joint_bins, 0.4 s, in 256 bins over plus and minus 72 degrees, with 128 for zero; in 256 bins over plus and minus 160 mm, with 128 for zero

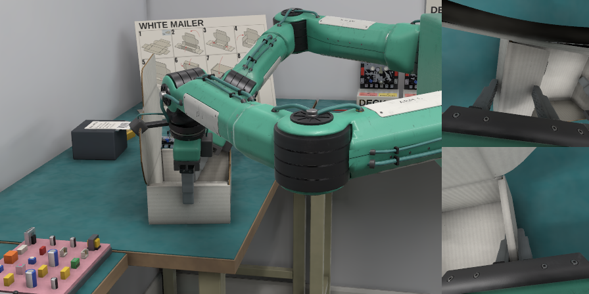R joints 96 44 -107 112 62 -69 78, 621 -190 22, 46 -2 -89, -2 -100 1, 9. L joints 86 28 -84 91 92 -79 62, 623 39 67, 2 -28 -96, -2 -96 28, 62. Torso joints 487. Base. Camera 549 1372 524, 1 -96 -27, -100 0 -2

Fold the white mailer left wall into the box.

128 128 128 128 128 128 128 10 131 127 115 144 92 130 150 95 128 128 128 128
